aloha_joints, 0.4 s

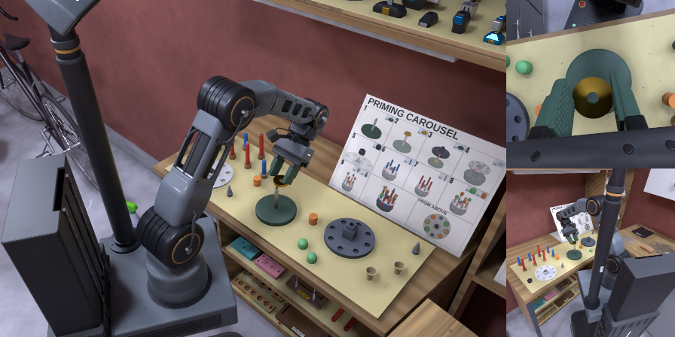R joints -31 31 94 0 94 -1, 377 187 138, -54 -33 -77, -52 86 0, 40. Torso joints 531. Base. Camera 79 -675 922, 19 74 -64, 97 -26 -2
[-0.533, 0.535, 1.645, -0.004, 1.649, -0.009, 0.42, 0.531, 0.000, 0.000, 0.000]

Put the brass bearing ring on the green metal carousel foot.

[-0.535, 0.510, 1.689, -0.003, 1.629, -0.008, 0.31, 0.531, 0.000, 0.000, 0.000]
